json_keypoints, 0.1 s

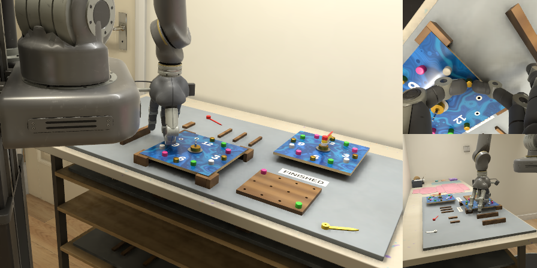R 292 324 47, 0 0 -100, 5 100 0, 7, tips 0 -17 157, 30 105 171, 0 13 159, -30 103 173. Base. Camera 70 -727 487, 27 89 -36, 96 -26 6
{"arm": {"points": [291.7, 323.5, 167.1, 291.2, 310.5, 47.1, 292.5, 337.0, 47.2], "thumb": [0.0, -16.8, 157.2], "index": [30.3, 104.8, 171.5], "middle": [0.0, 13.1, 159.1], "ring": [-30.3, 103.0, 172.5]}, "base": [0.0, 0.0, 0.000]}

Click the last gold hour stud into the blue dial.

{"arm": {"points": [291.4, 322.9, 173.5, 290.6, 307.9, 53.5, 292.1, 338.3, 53.5], "thumb": [0.0, -19.3, 157.2], "index": [30.3, 107.6, 170.0], "middle": [0.0, 15.6, 159.1], "ring": [-30.3, 104.8, 171.6]}, "base": [-0.1, 0.0, 0.000]}
